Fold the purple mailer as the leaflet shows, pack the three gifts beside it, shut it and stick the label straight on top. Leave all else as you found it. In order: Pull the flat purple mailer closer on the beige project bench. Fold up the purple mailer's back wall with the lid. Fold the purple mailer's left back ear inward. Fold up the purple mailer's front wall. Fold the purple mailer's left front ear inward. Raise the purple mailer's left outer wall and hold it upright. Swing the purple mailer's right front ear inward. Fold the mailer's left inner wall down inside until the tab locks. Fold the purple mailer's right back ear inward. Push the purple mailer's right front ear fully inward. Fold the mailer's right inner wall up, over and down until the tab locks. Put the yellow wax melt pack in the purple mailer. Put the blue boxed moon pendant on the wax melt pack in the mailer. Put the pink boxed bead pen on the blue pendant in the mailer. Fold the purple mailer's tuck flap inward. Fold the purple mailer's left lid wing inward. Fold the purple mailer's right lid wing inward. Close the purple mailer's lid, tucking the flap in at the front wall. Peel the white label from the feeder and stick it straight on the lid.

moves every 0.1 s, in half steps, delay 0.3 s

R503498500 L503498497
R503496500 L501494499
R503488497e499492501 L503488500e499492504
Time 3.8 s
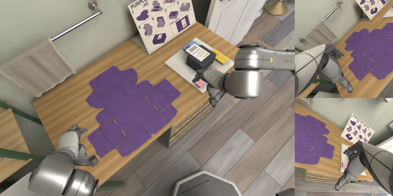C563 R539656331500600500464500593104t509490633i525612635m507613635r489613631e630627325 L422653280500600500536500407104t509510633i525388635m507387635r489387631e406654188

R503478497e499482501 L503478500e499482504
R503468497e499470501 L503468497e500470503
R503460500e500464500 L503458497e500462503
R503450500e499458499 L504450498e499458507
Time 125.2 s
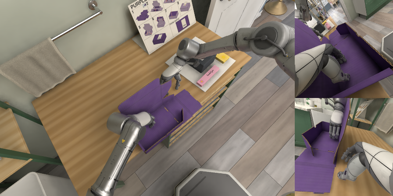C563 R511699358507594465406494466045t514520634i525581636m506581636r489582631e587605346 L473702308491599493421488439044t514480634i525421635m507418635r489418631e437643214

R533496440529508542500e650536498 Li500488501
R523498439532506545500e645570483 Lm499498501
R516498441533502547500e632598468
R510498444533500547500 Li501487501
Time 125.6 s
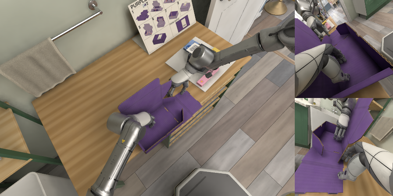C563 R517699349484597481407479470045t514520634i525581636m506581636r489582631e615607348 L473702308490599493421488439044t514480634i525421635m507418635r489418631e437643213

R503500446531496537500
R496508445527490521500
R479510443520490502500 Li501486501
R462506444516500485500
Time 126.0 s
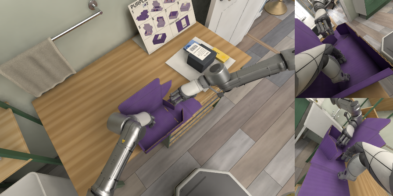C563 R519698338456590503416461462045t514520634i525581636m506581636r489582631e638627340 L473702308490599493421488439044t514480634i524421635m506418635r489418631e437643214

R451500447514516475500 Li501485501
R447496454511530470500m500500499
R444496463508538470500e388464525 Lm500499501
R441496470504542474500t501503500e387482514 Li501484502
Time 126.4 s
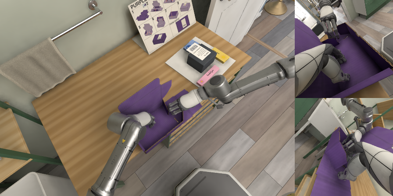C563 R512700328462591515414471458045t514520634i525581636m506581636r489582631e631626342 L473702308490599493421488439044t514480634i525421635m506418635r489418631e437643214

R440498480502544480500t501504500 Lm500499502
R436498496499544486500t501504500r500501500 Li500485501
R449500502500534492500
R473500506
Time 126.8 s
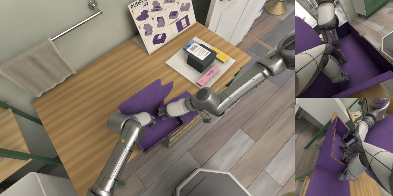C563 R501699323485595526402489484046t513519634i525581636m506581635r489581631e609622346 L473702308490599493421488440045t514480634i526419636m507418636r489418631e437643214

R490500505t500502499r499505501 Lm500499500
Ri500505500r499507501 L503522497496500504500
R495500506499502499500 Li500487501m501498500
Rt500499500i500506500r499508501
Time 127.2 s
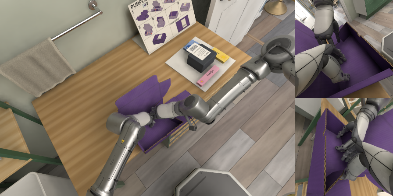C563 R496699323492596528400492498041t514522634i525577635m506581635r489578631e600623345 L472702308491599493422489439045t514480634i525418636m506419636r489418631e437643214

Ri500507500r498508501 Li500488501
R493500505i500507500r498509501e501516496 Lm502497500
Rt500499500i500508500e518552486
Rt500499500r499508501e526582475
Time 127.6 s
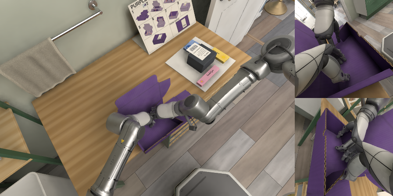C563 R496699323492596528400492499041t514522634i525578635m506581635r489579631e600623345 L472702308491599493422489439045t514480634i525418636m506420636r489418631e437643214

Rt500499500i500509500r499508501e527598465 Li499489501
Rt500499501r499508500e523602456 Lm502496500
Ri500509501r499508500e517606445 Li499490501
Ri500509501e511604437
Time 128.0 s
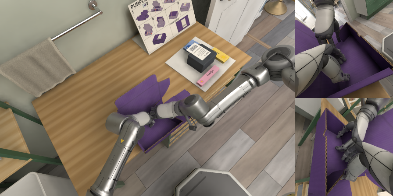C563 R496699323493596527400493499042t514521634i525579635m506581635r489581632e606638341 L472702308492599493422489438045t514480634i525417636m506420636r489418631e437643214

Ri500509501e502604429
Ri500509500e495602420 Li500491501m502495500
Re484600410
Ri501509500e475594402
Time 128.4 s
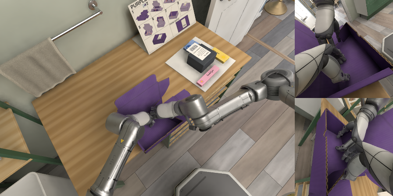C563 R496699323493596527400493498044t514520635i525580636m506581635r488582632e610659328 L472702308492599493422489438045t514480634i525417635m506420636r489418631e437643213

Rt500500499r499506500e472576412 Li500492501
Ri501510500
hold
Ri500510500r499505500 Li500493501
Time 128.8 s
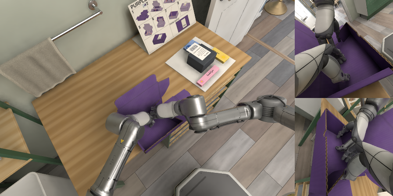C563 R496699323492596527400493499044t514520634i525580636m506581635r489583631e608677310 L472702308492599493422489438045t514480634i525417635m506419635r489418631e437643213

Lm502495499
R494500503i501511500 Li500493501
R517500502502486504500i501511500 Li500494501
R550498502502464510500 Lm502493500
R573502509499452516500r500504500 Li501494501
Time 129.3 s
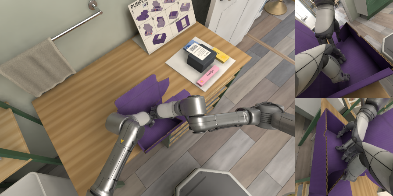C563 R496699323493596527400493499044t514520634i525580635m506581635r489583631e607678309 L472702308492599493422489438045t514480634i525417635m506420635r489418631e437643214

R578502522495450523500t500505500i499493500m500499500r501496500e627444542 Lm499501501
R571504538490456532500t501515498i499485499m500496500r501495500 L501520493m499504501
R565502554485464535500t502525494i498479497m500493498r501494500 Lm498504501
R555496574479484527500t502523494i499483497 Lm498504501
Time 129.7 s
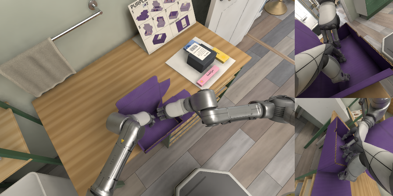C563 R507699324475594523407483469048t514521634i525589636m506581635r488587631e628671315 L473702308491599493422489439047t514480634i524419635m508414635r489418631e437643214

R542488587474502511500t498487502i501505501m500504501r500499500 Lm499504501
R554488557480506492500 Li502492502
R580492510492502476500i501511502
R598498470501498472500 Li502491501
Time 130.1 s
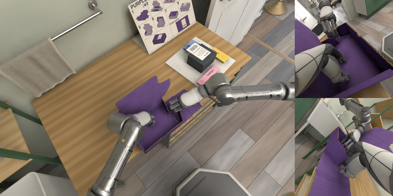C563 R518699336456590506416462460016t517541630i524570634m506576634r489582631e644654325 L473702308491599493422489439044t514480634i524420635m506418635r489418631e437643214

R600502453504496474500 Li502490501
R585506439505498480500
R564510426505498486500
R519512425511500485500 Lm500500499
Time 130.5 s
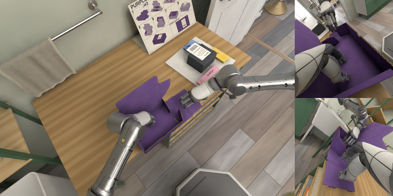C563 R536698334471596504411475461043t514521634i525581635m506581635r489582631e656643325 L473702309491599493422489439044t514480634i524420635m506420636r489418631e437643214

R467512438517500481500 Li502490501
R438504473512494487500 Lm500499500
R441496511497482497500 Li503490501
R449492529478474507500e443466551
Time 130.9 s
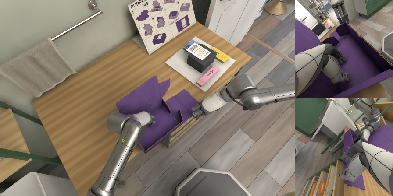C563 R542701320483598511409489459044t514521634i525581635m506581635r489582631e659648321 L473702308490599493422488439044t514480634i524419635m506420635r489418631e437643214

R449488527467470513500e439470547
R444486514465472512500e428488537 Lm500499500
R438484506471478506500e418502528
R435484500479484497500
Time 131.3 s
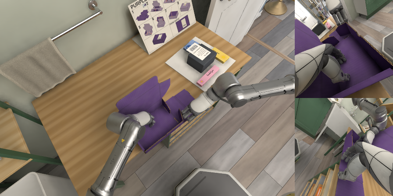C563 R530700323480598498418482446044t514521634i525581635m506581635r489582631e646645329 L472702309491599493422488439044t514480634i525419635m506420635r489418631e437643214

R435488500488492489500m500501500 Li502490502
R440492489495496485500
R446494476496498483500
R461496459498496482500i500502500
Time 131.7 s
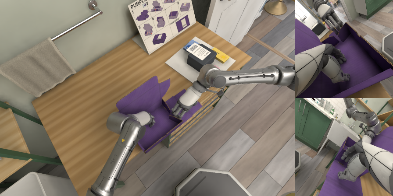C563 R518698323482596480424473440043t514521634i525580635m506581635r489582631e629646335 L472702309491599493422488439044t514480634i525419635m506419635r489418631e437643214

R479496449496498483500
R494498456498498487500i500502500
Ri500502500
hold
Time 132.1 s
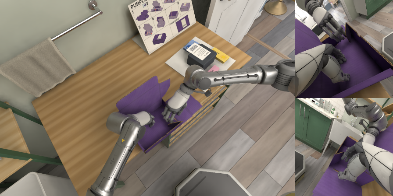C563 R510697316495597476423481439044t514521634i525581635m506581635r489582631e616645337 L472702308491599493422489439045t514480634i525419636m506419635r489418631e437643214

hold
hold
hold
hold
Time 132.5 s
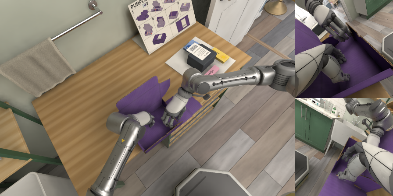C563 R510697314497597476423483439045t514521634i525582635m506581635r489582631e616645337 L472702308491599493422489439045t514480634i525419636m506419635r489418631e437643214

Li502490501
Ri501500500
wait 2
Ri500499500
R507500520502502507500
R515500549504502517500
R537502555505504521500
R560506538505506521500
R576510518511510518500 Li502490501
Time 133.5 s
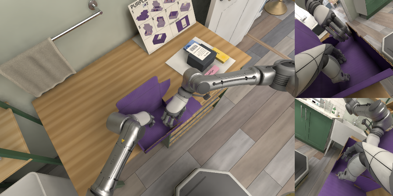C563 R511697316494597477423481439044t514521634i525581635m506581635r489582631e619645336 L472702308491599493422489439045t514480634i525419636m506419635r489418631e437643214

R578512503518514513500e604488478
R557508497517510508500
R525504496
hold
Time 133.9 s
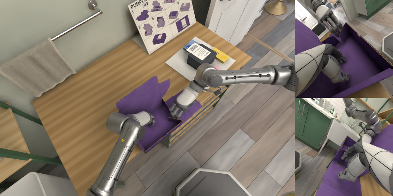C563 R523698324479597484423474442044t514521634i525581635m506581635r489582631e638645332 L472702308491599493422489439045t514480634i525419635m506419635r489418631e437643214

hold
R499498499
hold
hold
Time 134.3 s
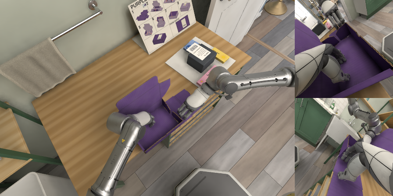C563 R528699324477597491421475443044t514521634i525581635m506581635r489582631e643644331 L472702308491599493422489439045t514480634i525419635m506419635r489418631e437643214

R538492502488508510500
R577488505476514521500
R600496499473516530500
R599510490475516534500
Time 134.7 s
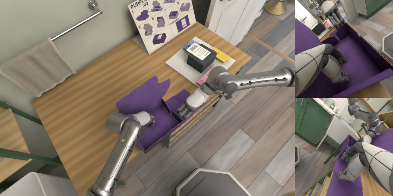C563 R530698324474596488421472445044t514521634i525581635m506581635r489582631e646643330 L472702309491599493422489439045t514480634i525419635m506419635r489418631e437643214

R592526479476518535500
R584540473479520535500
R561560477483516531500 Li503489501
R536576487487512526500
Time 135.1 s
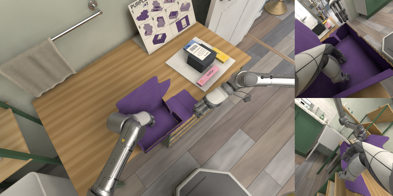C563 R549699321451584477425446462044t514521634i525581635m506581635r489582631e668647314 L472702308491599493422488439045t514480634i525419635m506419635r489418631e437643214

R513586495491508519500
R500588500494506513500e460568461
R492590506496504507500e450558481
R485588513499502504500e440550494
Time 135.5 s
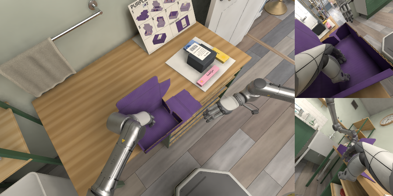C563 R557713319434570475434429474044t514521634i525581635m506581635r489582631e671663295 L472702308491599493422488438045t514480634i525419635m506419635r489418631e437643214

R471566525 Li502489501
R459534536
R461494534
R473464524504502498500
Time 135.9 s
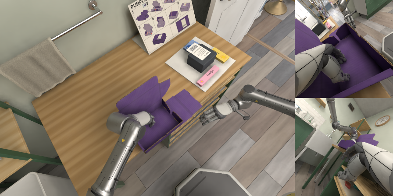C563 R554730321430566474438425477044t514521634i525581635m506581635r489582631e659674293 L472702308491599493422488439045t514480634i525419635m506419635r489418631e437643214

R484440512507502498500
R493430505510500498500e531466523
R493426502511490497500
R492424503514478496500
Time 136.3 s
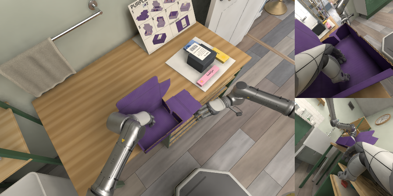C563 R547725327430568476437426476044t514521634i525581635m506581635r489582631e656673297 L472702308491599493422488439045t514480634i525419635m506419635r489418631e437643214

R485426508515466492500
R479428514517460491500 Li502489502
R467434524512466490500e450454579
R456442533507478490500e445460569
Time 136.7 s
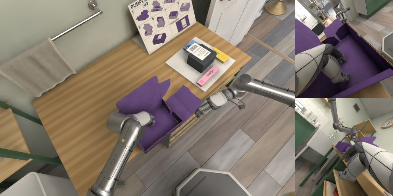C563 R546710328436572474439432460044t514521634i525581635m506581635r489581631e659664307 L472702308491599493422488439045t514480634i525419635m506419635r489418631e437643214

R448448539505490488500
R445450539504498487500t500498500i500502500m500502500r500502500
R443450530501502484500t499495500i500505500m500507500r500505500
R442448523501504484500t499491500i500509500m500511500r500508500
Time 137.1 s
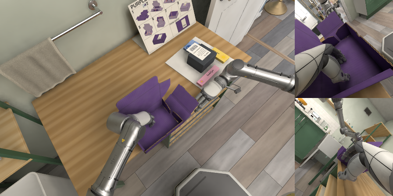C563 R538698334447579469442439445044t514521634i525581635m506581635r489582631e649656321 L473702309491599493422488439045t514480634i525419636m506419635r489418631e437643214

R442448504499506483500t499492500i500508500m500512499r500508500
R446448488499508483500t500499500i499500500m500504500r500500499
R445458474499506489500t500499500i500501500m500504500r500501500
R446472470500504494500t499496500i500503500m500506500r500504500e467486519 Li502488501
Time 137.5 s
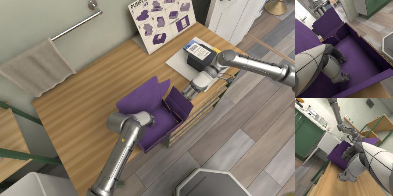C563 R527688339456584470435446447060t512513634i525589635m507590635r489589631e639649330 L472702309491599493422488439045t514480634i525419636m506419635r489418631e437643214

R464486478i500506500m500508500
Ri500504500r500504500
hold
Rm499501500
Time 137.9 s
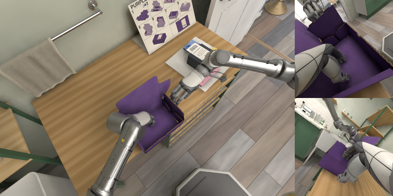C563 R517682335460587470430450449068t512510634i525592635m507596635r489593631e634646334 L472702308491599493422489439045t514480634i525419636m506419635r489418631e437643214

Rm499500500
Rm500499500
R493496493495500506500t499497500i500503500m500501500r500503500
R480490487488500516500
R469494480485500522500
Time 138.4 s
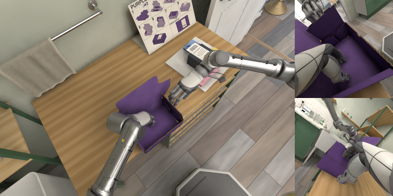C563 R517681335459587470430450449071t512508634i525594635m506598635r489594631e634646333 L472702308491599493422489439045t514480634i525419636m506419635r489418631e437643214

R465510476485500519500
R466528475488500516500t501504500i500497500m500497500r500496500
R471536479492500512500t501505500i500495500m500493500r500495500
R478536483501500499500t501508500i500492500m500489500r500492500
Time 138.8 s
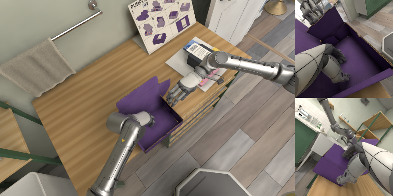C563 R513680332450579464436439453074t511506634i525595636m506598635r489597631e631653330 L472702308491599493422488439045t514480634i525419635m506419635r489418631e437643214

R482534487515502481500t501509500i500490500m500488500r500495500
R485528487525500466500t502510500i500489500m500488500r500494500e485448538
R488522489532500456500t501508500i500495500m500490500r500495500
R488520492536500452500t500503500i500499500m501500500r500495500
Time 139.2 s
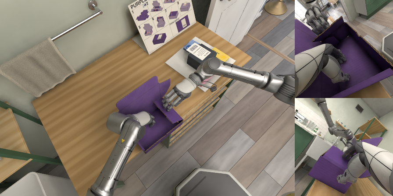C563 R507687328447576462439435455062t512512634i525589636m506591635r489590631e626657328 L472702308491599493422489439045t514480634i525419636m506419635r489418631e437643214

R488520492537500450500t500502500i500502500m500503500r500495500
R493516493531502460500t500505499i500495499m500498499r500493500
R497508497516502479500t500505499r500494500
R500502500505500494500t500504500m500495500
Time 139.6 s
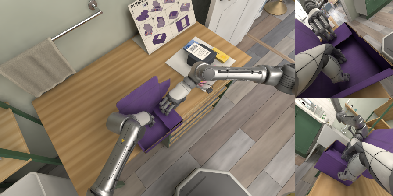C563 R505693327474595481424468444048t514520634i525583636m507585635r489584631e619643338 L472702308491599493422489439045t514480634i525419636m506419635r489418631e437643214

Rt500502500i500495500m500497500r500499500
Rt499502500i499495500m500497500r500499500 Li503490501
R500506500504500496500t500502500i499494500m500496500r500499500
R497514497511500485500t500503500
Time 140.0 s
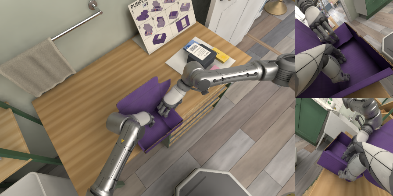C563 R505694326487599491420485442040t514525633i525581635m506582635r489579631e616640339 L472702308491599493422489439045t514480634i525418636m506419635r489418631e437643214

R494518495513500482500t500503499i500494499m500497500r500499500
R496520496511500485500t500503499i500495499m500497500r500499500
R500520497t500503500i500495500
R503518500499500501500t500504500m500498500r500499500
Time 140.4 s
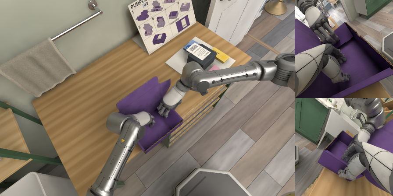C563 R505696326494600495419492441034t515528633i524577635m506578635r489578631e612639340 L472702308491599493422489439045t514480634i525418635m506419635r489418631e437643214

R504516501t500506499i500496500m500498500r500499500 Li502490501
R503512503501500499500t500508498i500495499m500497499r500498500
R503508503504500496500t500509498i500494498m500496499
R503504503505500494500t500508499i499494499r500498500 Li502490501
